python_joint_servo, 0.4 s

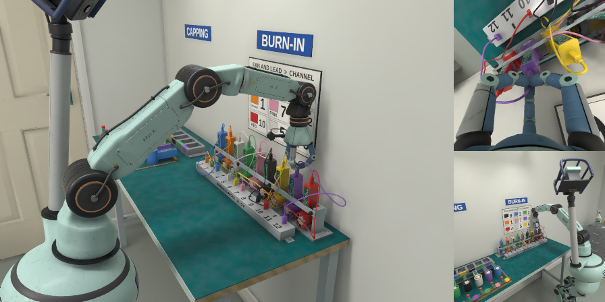R joints 1 37 58 -3 74 -30, 608 -20 187, 0 -5 -100, 87 50 -2, 1, tips 0 -8 133, 7 4 133, -8 5 133. Torso joints 208. Base. Camera -126 -873 683, 45 82 -37, 88 -48 -1
arm.servo_j([0.013, 0.654, 1.012, -0.049, 1.295, -0.520])
arm.gripper.move(0.001)
arm.move_thumb(0.000, -0.008, 0.133)
arm.move_index(0.007, 0.004, 0.133)
arm.move_middle(-0.008, 0.005, 0.133)
torso.move(0.208)
base.move(0.000, 0.000, 0.000)

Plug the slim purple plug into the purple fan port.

arm.servo_j([0.004, 0.665, 1.017, -0.050, 1.283, -0.511])
arm.gripper.move(0.000)
arm.move_thumb(0.000, -0.003, 0.130)
arm.move_index(0.002, 0.001, 0.129)
arm.move_middle(-0.002, 0.001, 0.129)
